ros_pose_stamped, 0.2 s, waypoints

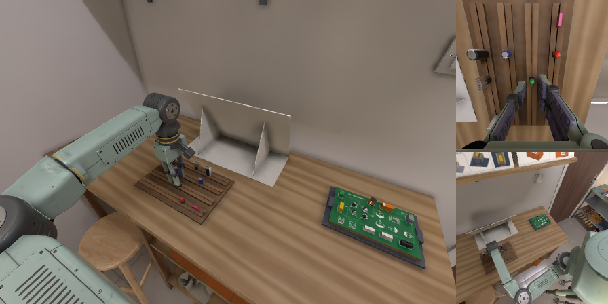R 712 175 64, 0 0 -100, -86 51 0, 23. Base. Camera 242 1 540, 78 1 -62, 1 -100 0
pose: {position: {x: 0.7125, y: 0.1751, z: 0.0636}, orientation: {x: 0.493, y: -0.870, z: 0.002, w: 0.001}}
gripper: {position: 0.0232}
base: {forward: 0.0000, left: 0.0000, turn_left: 0.000}

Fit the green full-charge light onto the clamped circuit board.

pose: {position: {x: 0.7124, y: 0.1747, z: 0.0607}, orientation: {x: 0.494, y: -0.870, z: 0.005, w: -0.002}}
base: {forward: -0.0001, left: -0.0002, turn_left: 0.000}
